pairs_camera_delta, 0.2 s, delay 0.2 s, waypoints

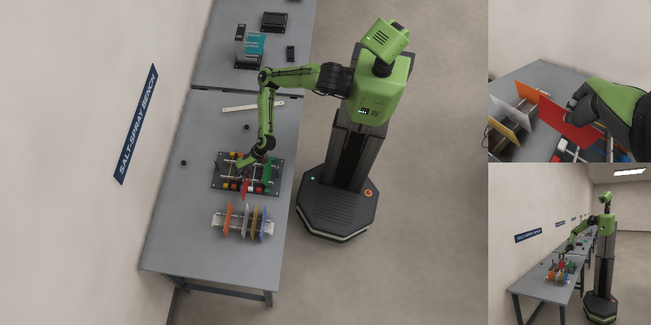R 3 73 1893, 6 78 63, -100 0 9, 0, tips 15 41 124, 20 55 125, 4 52 125, -12 49 121. Base. Camera 1881, -8 -45 -89

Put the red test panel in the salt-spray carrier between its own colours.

position x=+31 y=-59 z=+38 rotation rx=+2.4 ry=+6.0 rz=-5.9 thumb thumb_x=+0 thumb_y=+11 thumb_z=-4 index index_x=+0 index_y=-5 index_z=-2 middle middle_x=+0 middle_y=-4 middle_z=-2 ring ring_x=-1 ring_y=+0 ring_z=+0 | base forward=+0 left=+0 turn_left=+0.0
